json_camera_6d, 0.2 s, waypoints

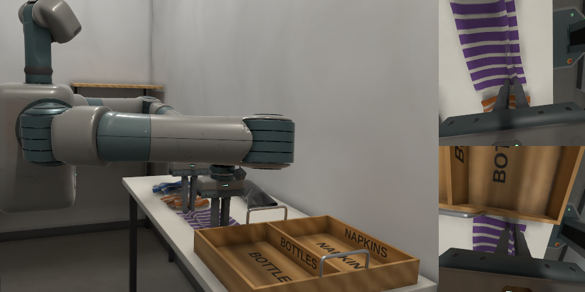R -2 251 1162, -5 99 15, -92 2 -40, 13. L -104 210 1399, -5 99 15, -92 2 -40, 13. Base. Camera 445, 4 -99 -16
{"right": {"position": [-0.002, 0.251, 1.162], "rotation": [0.398, 0.159, -0.904, -0.916, 0.016, -0.401], "gripper": 0.013}, "left": {"position": [-0.104, 0.210, 1.399], "rotation": [0.399, 0.156, -0.903, -0.916, 0.016, -0.402], "gripper": 0.013}, "base": [0.000, 0.000, 0.000]}

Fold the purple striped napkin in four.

{"right": {"position": [-0.006, 0.250, 1.160], "rotation": [0.398, 0.158, -0.904, -0.916, 0.015, -0.401], "gripper": 0.017}, "left": {"position": [-0.109, 0.211, 1.396], "rotation": [0.399, 0.157, -0.904, -0.916, 0.016, -0.401], "gripper": 0.017}, "base": [0.000, 0.000, 0.000]}
